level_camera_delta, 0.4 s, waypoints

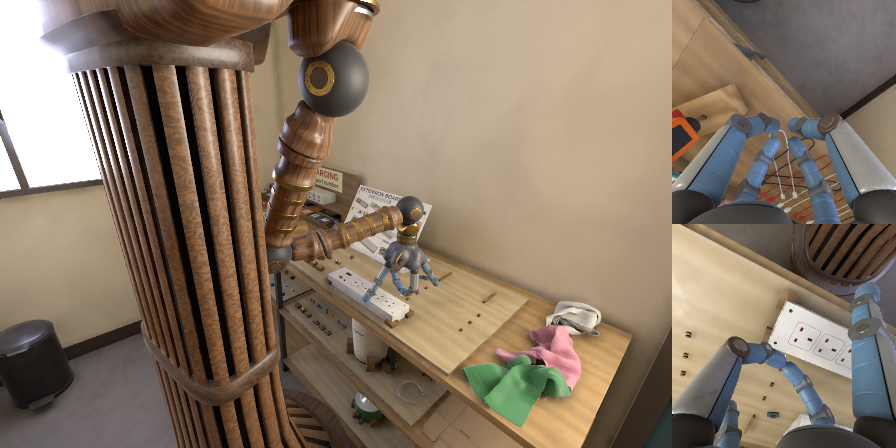R 215 584 857, 0 100 0, -33 0 94, 2, tips 0 -10 164, 127 0 172, 0 11 164, -131 0 170. L -439 547 1493, 0 100 0, -76 0 -65, 24, tips 0 22 179, 21 0 179, 0 -21 179, -22 0 179. Camera 677, 0 37 93, 100 0 0

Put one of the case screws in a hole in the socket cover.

R511515488500499500499t500505497i505500496m500493495r499500499 L500500500500500500501t500500500i500500500m500500500r500500500
